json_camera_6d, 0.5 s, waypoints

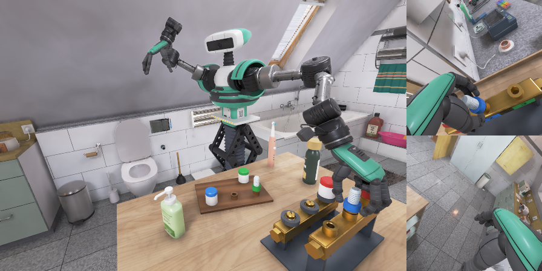R -212 -310 897, 7 94 34, -88 21 -41, 96, tips 15 -12 123, 21 106 124, 4 106 125, -13 107 122, -28 104 102. L 348 157 436, 6 94 33, -56 -24 79, 35, tips 15 -21 125, 24 -71 125, 6 -72 126, -9 -40 66, -21 -39 59. Base. Camera 1393, -7 -94 -34
{"right": {"position": [-0.212, -0.310, 0.897], "rotation": [0.461, 0.271, -0.845, -0.885, 0.214, -0.414], "gripper": 0.096, "thumb": [0.015, -0.012, 0.123], "index": [0.021, 0.106, 0.124], "middle": [0.004, 0.106, 0.125], "ring": [-0.013, 0.107, 0.122], "little": [-0.028, 0.104, 0.102]}, "left": {"position": [0.348, 0.157, 0.436], "rotation": [-0.824, 0.230, -0.517, -0.564, -0.244, 0.789], "gripper": 0.035, "thumb": [0.015, -0.021, 0.125], "index": [0.024, -0.071, 0.125], "middle": [0.006, -0.072, 0.126], "ring": [-0.009, -0.040, 0.066], "little": [-0.021, -0.039, 0.059]}, "base": [0.000, 0.000, 0.000]}

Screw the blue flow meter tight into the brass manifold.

{"right": {"position": [-0.212, -0.309, 0.897], "rotation": [0.461, 0.271, -0.845, -0.885, 0.215, -0.413], "gripper": 0.096, "thumb": [0.015, -0.012, 0.123], "index": [0.021, 0.106, 0.124], "middle": [0.004, 0.106, 0.125], "ring": [-0.013, 0.107, 0.122], "little": [-0.028, 0.104, 0.102]}, "left": {"position": [0.348, 0.158, 0.434], "rotation": [-0.009, 0.328, -0.944, -0.998, 0.052, 0.028], "gripper": 0.032, "thumb": [0.015, -0.024, 0.125], "index": [0.023, -0.069, 0.125], "middle": [0.006, -0.070, 0.126], "ring": [-0.009, -0.040, 0.066], "little": [-0.021, -0.039, 0.059]}, "base": [0.000, 0.000, 0.000]}
